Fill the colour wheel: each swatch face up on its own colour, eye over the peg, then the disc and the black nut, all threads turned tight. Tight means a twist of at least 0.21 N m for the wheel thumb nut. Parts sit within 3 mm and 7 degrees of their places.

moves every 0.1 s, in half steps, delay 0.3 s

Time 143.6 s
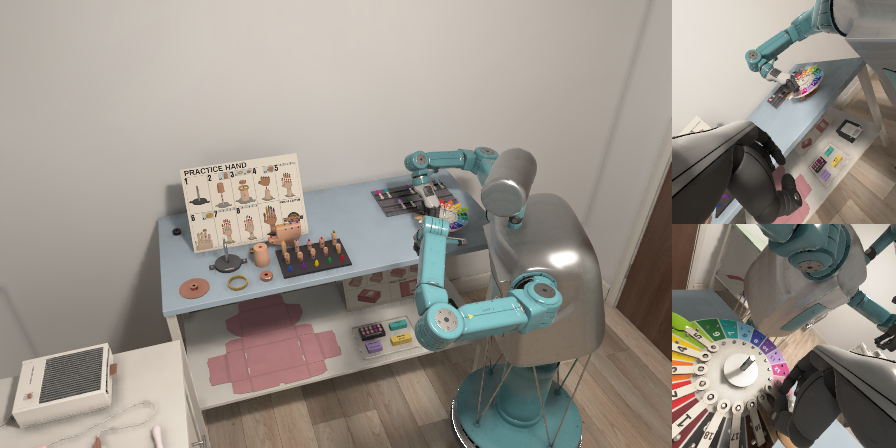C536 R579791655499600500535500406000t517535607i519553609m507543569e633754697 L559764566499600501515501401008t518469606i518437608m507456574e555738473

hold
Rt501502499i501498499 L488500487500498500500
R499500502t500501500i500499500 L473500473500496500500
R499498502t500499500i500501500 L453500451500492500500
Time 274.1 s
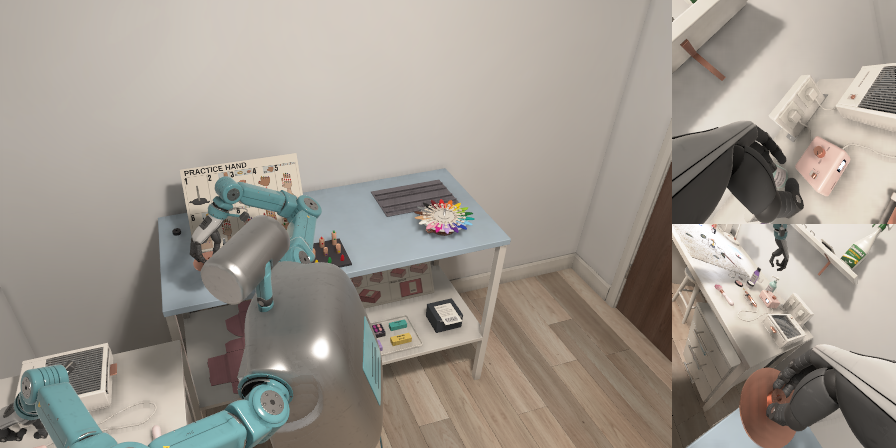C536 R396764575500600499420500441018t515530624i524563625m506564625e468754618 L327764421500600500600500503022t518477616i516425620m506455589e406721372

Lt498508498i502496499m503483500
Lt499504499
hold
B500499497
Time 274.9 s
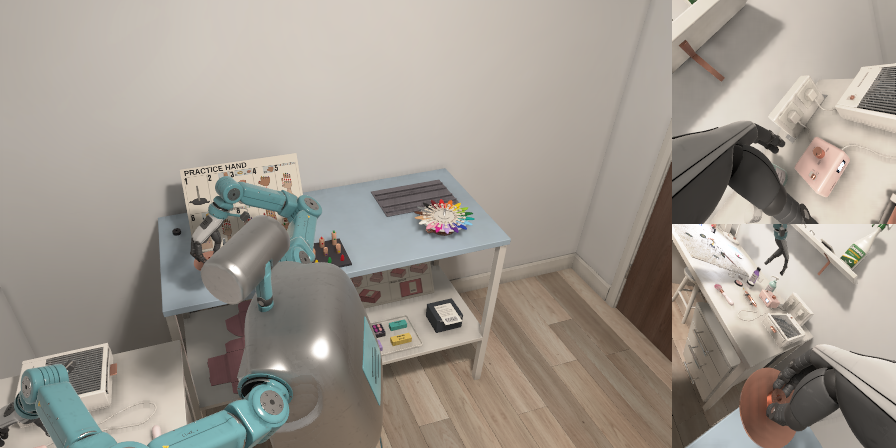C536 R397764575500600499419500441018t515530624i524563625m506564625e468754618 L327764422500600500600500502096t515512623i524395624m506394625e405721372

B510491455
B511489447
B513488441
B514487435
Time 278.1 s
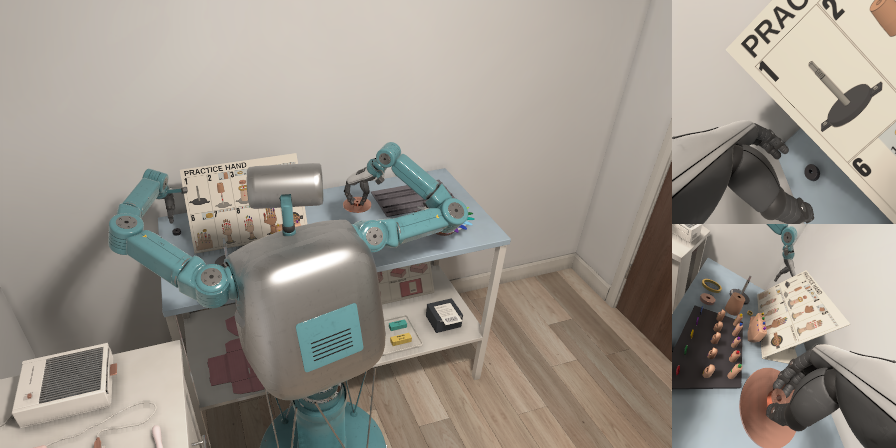C536 R513764650500600500408500540018t515530624i524563625m506564625e586754610 L345778656500600499521499402070t515496625i523412626m506410625e346728558

L500540509t500498500m500504500
L500516500t500501500i500501500m500501500
Lt500497499i500503499m500504499
Lt500499500i500501500m500501500
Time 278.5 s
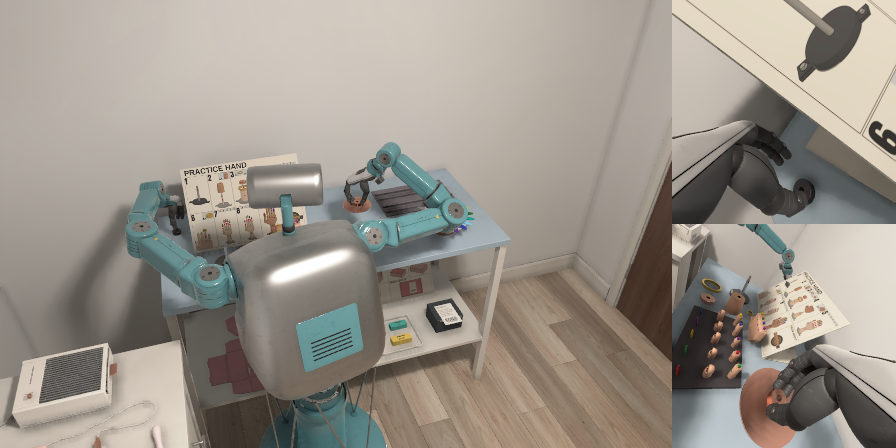C536 R513764650500600500408500540018t515530624i524563625m506564625e586754610 L345793665500600500493500400046t515484625i523423626m506421625e351742570

L502500501t500497500i500501500m500502500
Lt499500500i500499500m500499500
hold
Rm500494497 Lt500501500
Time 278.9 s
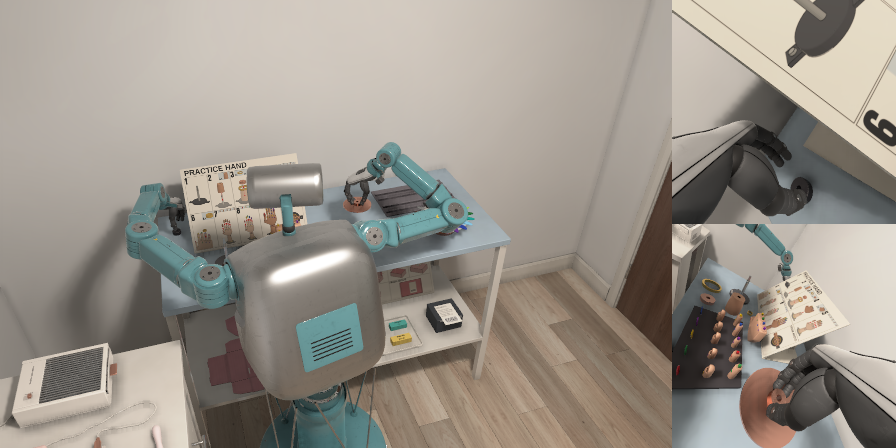C536 R513764650500600500408500540018t515530624i524563625m506564625e586754610 L345794665500600500493500400043t515483624i523425625m506424625e351743570

hold
hold
hold
hold
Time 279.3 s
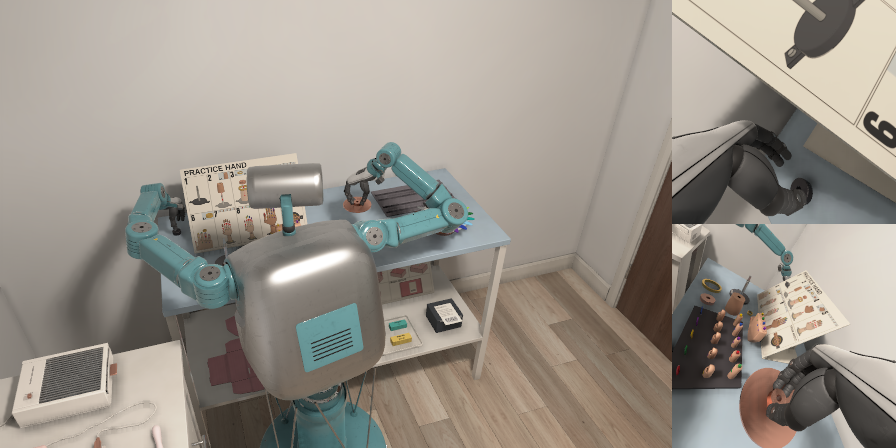C536 R513764650500600500408500540018t515530624i524563625m507564625e586754610 L345794665500600500493500400044t515483624i523424625m506423625e351743570

L498500499
hold
hold
hold
L497500492
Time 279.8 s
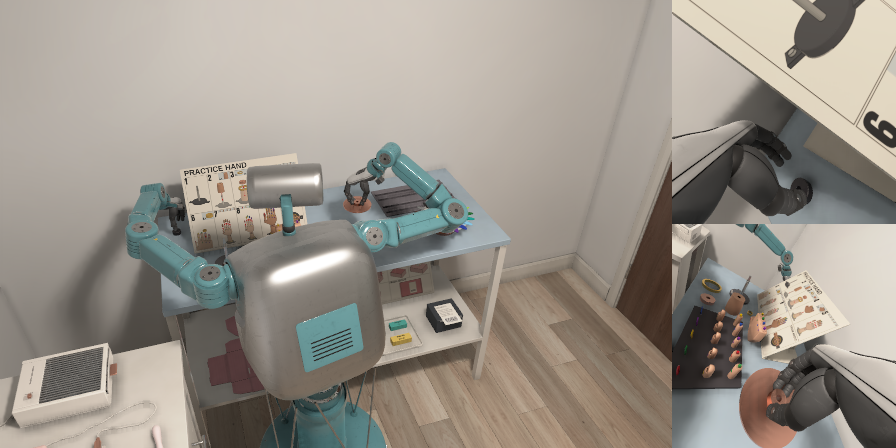C536 R513764650500600500408500540018t515530624i524563625m507564625e586754610 L345794665500600500493500400044t515483624i523424625m506423625e351743570

L494502486497500501500
L493512487
L498526495
L500532500
L500528500
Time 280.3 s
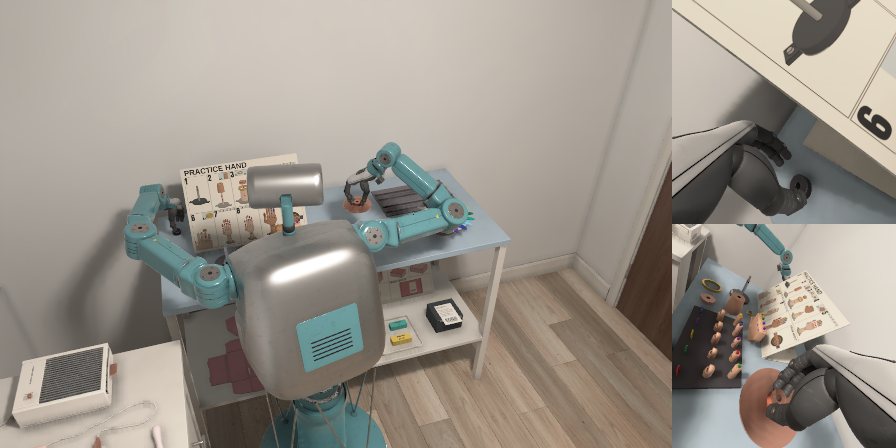C536 R513764650500600500408500540018t515530624i524563625m507564625e586754610 L345794663500600500493500400044t515483624i523424625m506423625e350743569

L500520500
L500512500
hold
hold
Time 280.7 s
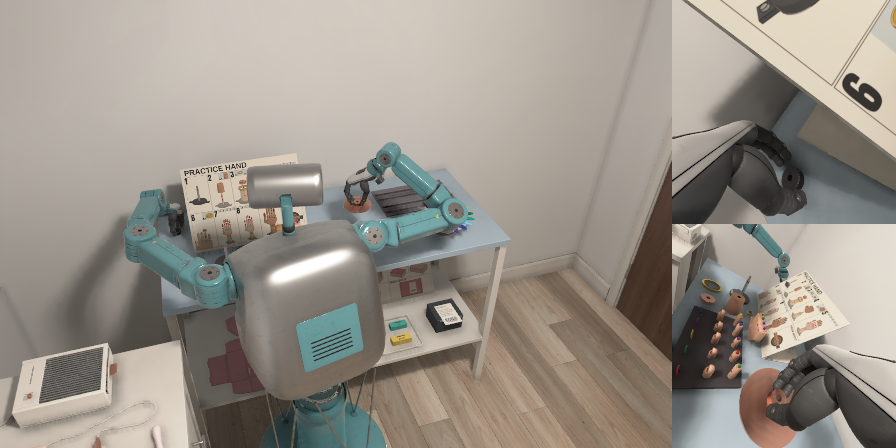C536 R513764650500600500408500540018t515530624i524563625m507564625e586754610 L344800663500600499493499400044t515483624i523424625m506423625e350745568

hold
Lt500495500i500505500m500505500
hold
Lt500495500
Lt500496500i500504500m500504500
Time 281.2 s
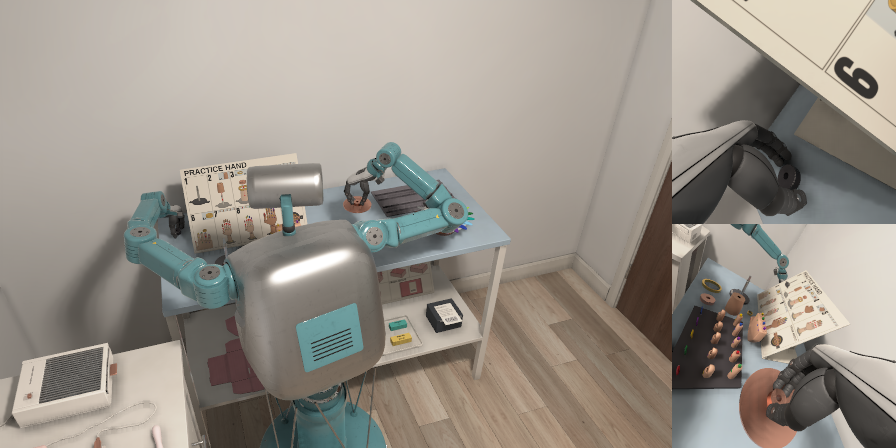C536 R513764650500600500408500540018t515530624i524563625m507564625e586754610 L344802663500600499493499400044t515483624i523424625m506423625e350746569

Lt500496500i500504500m500504500
Lt500496500i500504500m500504500
Lt500496500i500504500m500504500
Lt499500500i500504500m500502500
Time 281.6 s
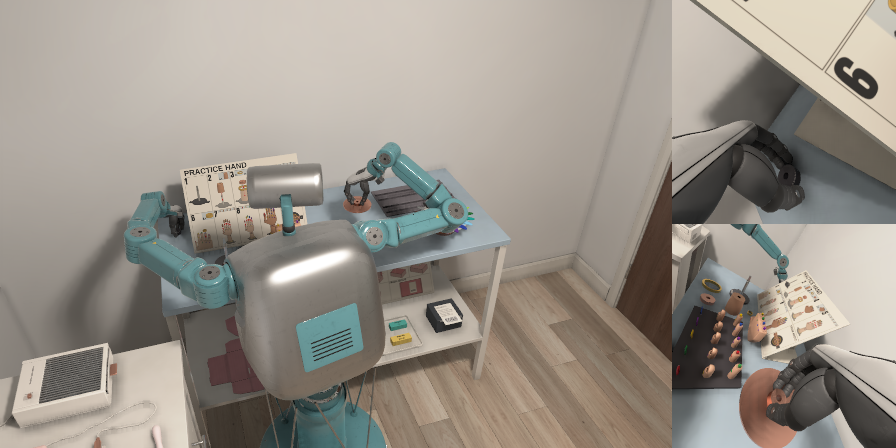C536 R513764650500600500408500540018t515530624i524563625m507564625e586754610 L344802663500600499493499400032t515477624i523430625m506429625e350746569

Lt500501500i500504500m500499500
Li500504500
Li500505500
Li500505500
